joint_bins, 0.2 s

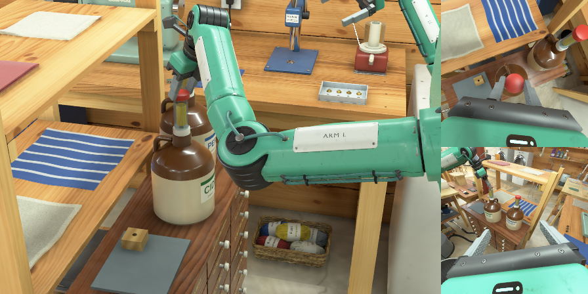R joints -11 45 66 120 -78 89 -44, 393 -544 436, 80 48 -36, 59 -76 28, 110. L joints 75 0 -60 74 -130 91 31, 705 -122 336, 39 -22 -89, -51 -86 -1, 41. Torso joints 755. Base. Camera 268 1175 928, 22 -85 -48, -97 -25 0

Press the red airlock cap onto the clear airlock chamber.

128 128 128 128 128 128 128 255 126 128 127 127 127 126 128 67 128 128 128 128
